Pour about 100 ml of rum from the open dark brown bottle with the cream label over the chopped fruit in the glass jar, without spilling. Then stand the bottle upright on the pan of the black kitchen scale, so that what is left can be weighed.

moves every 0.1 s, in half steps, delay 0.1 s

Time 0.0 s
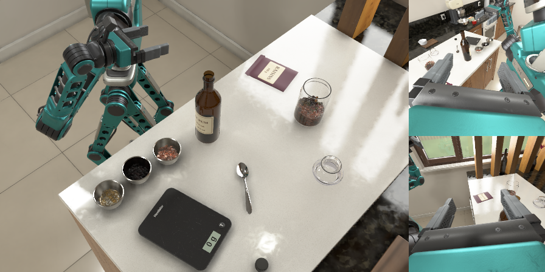C554 R469688462581519556558489420094e391743433 L491674567488528405405524519094e498730641

hold
R502504494
R507510485499500504500
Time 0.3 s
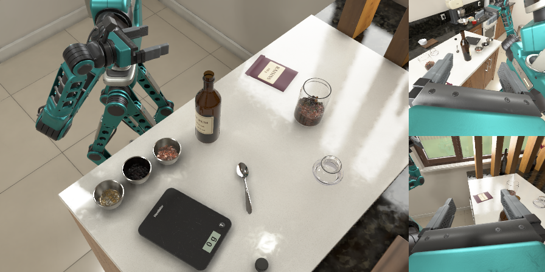C554 R469689462581519556558489420094e391743433 L491675567488528405405524519094e498730641

R512520471500500507500
R516530459498500509500
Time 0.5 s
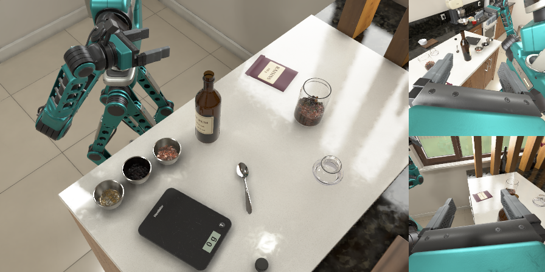C554 R470690460580521556559490420094e391743433 L491674567488528405405524519094e498730641

R519544446497500510500
R520558437496498512500
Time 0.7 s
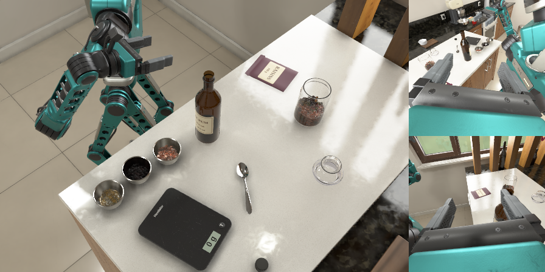C554 R472694455579524556559492420094e390743433 L491674567488528405405524519094e498730641

R521568433497500513500
R521574436499500512500e499508504
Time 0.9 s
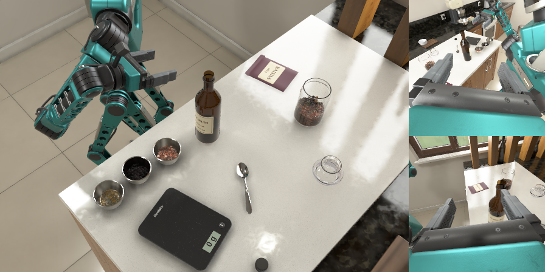C554 R474701447577529556560494420094e390743434 L491674567488528405405524519094e498730641

R523580444497500510500e502510504
R524584453496500512500e496508505
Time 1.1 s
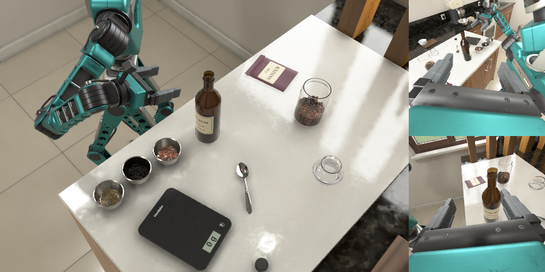C554 R477710440576532557561496421094e389744434 L491674567488528405405524519094e498730641

R522586464496500512500e495506506
R521586476497500510500e494508508
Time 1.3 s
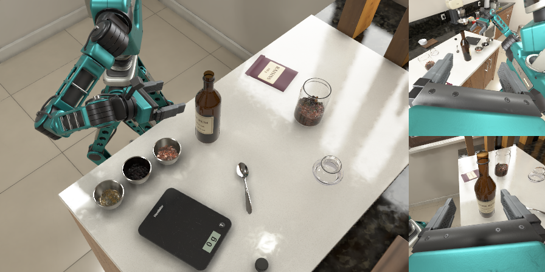C554 R479719436574536556561498421094e389745435 L491674567488528405405524519094e498730641

R520576487498500509500e494508508
R518564496e494510508
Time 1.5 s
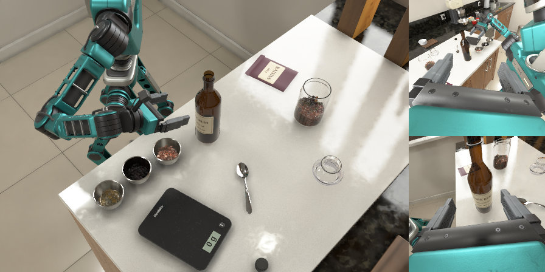C554 R481729434573539556561499421094e389746435 L491675567488528405405524519094e498730641

R516548502e497510508
R511534506
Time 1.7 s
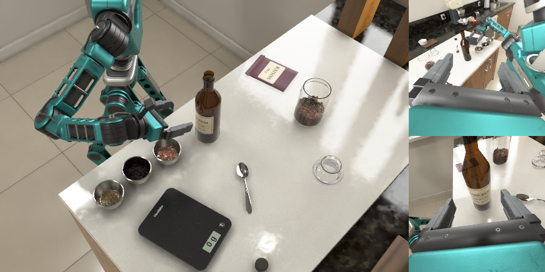C554 R483735433572540556561500421094e388747436 L491675567488528405405524519094e498730641

R505518504
hold
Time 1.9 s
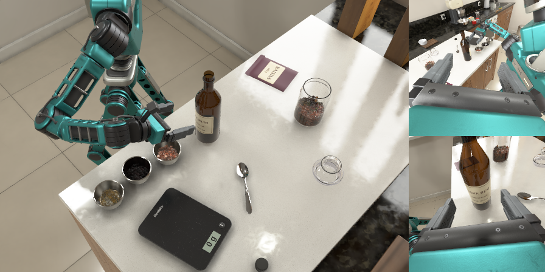C554 R485738434572540556561500421094e388748437 L491674567488528405405524519094e498730641

R500500500
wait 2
R505502504
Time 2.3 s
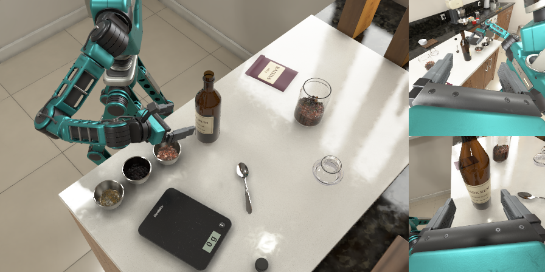C554 R485739434572540556561500421094e387748437 L491674567488528405405524519094e498730641

R513506510
R525512517
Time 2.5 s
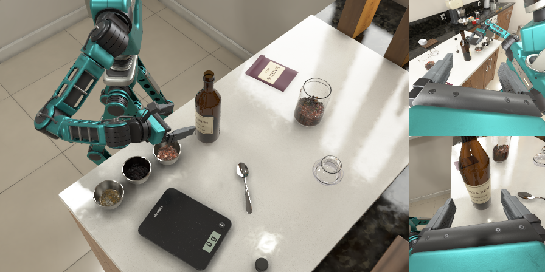C554 R485739434572540556561500421094e388748437 L491674567488528405405524519094e498730641

R536518525
R546522532
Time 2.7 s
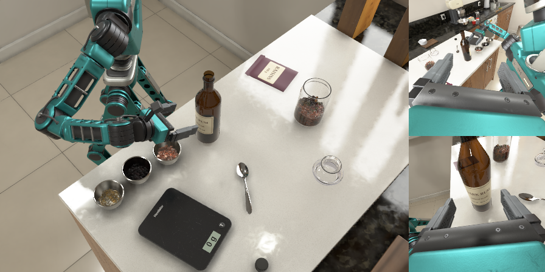C554 R488740436572540556561500421094e388748437 L491674567488528405405524519094e498730641

R552524537e521500486
R550522536e524500485
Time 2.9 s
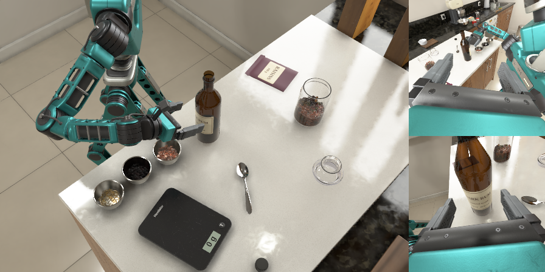C554 R493743440572540556561500421094e390747436 L491674567488528405405524519094e498730641

R546520532e521494486
R537516528e518492486
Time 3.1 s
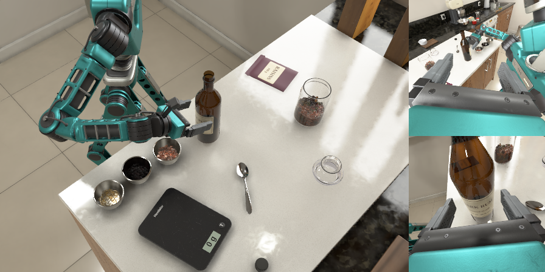C554 R498745444572540556561500421094e392747434 L491674567488528405405524519094e498730641

R530512523e517494488
R522508517
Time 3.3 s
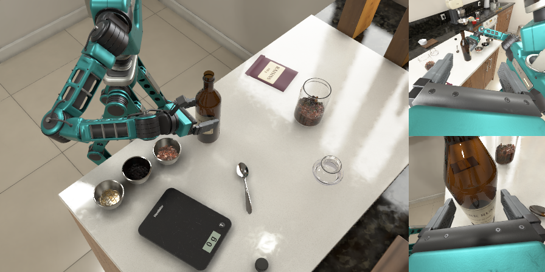C554 R503747447572540556561500421094e394746432 L491674567488528405405524519094e498730641

R514504511
R508502506
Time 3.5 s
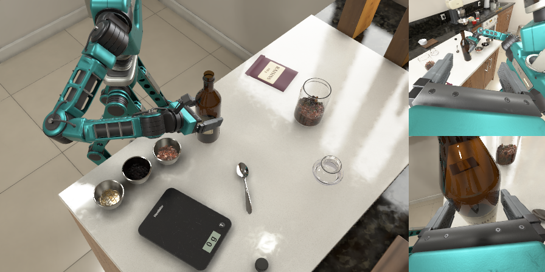C554 R506748449572540556561500421094e396746431 L491674567488528405405524519094e498730641

hold
hold
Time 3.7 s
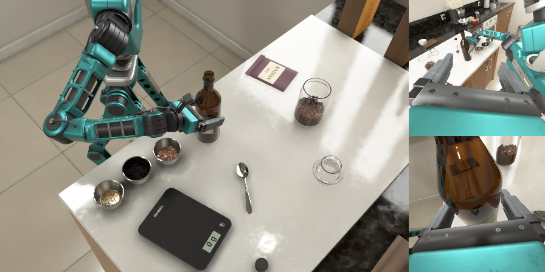C554 R507748450572540556561500421094e397745431 L491674567488528405405524519094e498730641

R498500499500500500467
hold
R500500500
